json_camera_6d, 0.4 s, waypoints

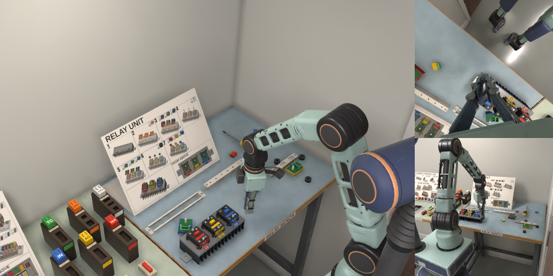R 135 226 1707, -4 76 65, 15 65 -74, 8. Base. Camera 1382, 4 -76 -65
{"arm": {"position": [0.135, 0.226, 1.707], "rotation": [0.988, -0.068, 0.137, 0.148, 0.651, -0.745], "gripper": 0.008}, "base": [0.000, 0.000, 0.000]}

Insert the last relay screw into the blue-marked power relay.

{"arm": {"position": [0.107, 0.200, 1.699], "rotation": [0.759, 0.001, 0.651, 0.537, 0.564, -0.627], "gripper": 0.007}, "base": [0.000, 0.000, 0.000]}
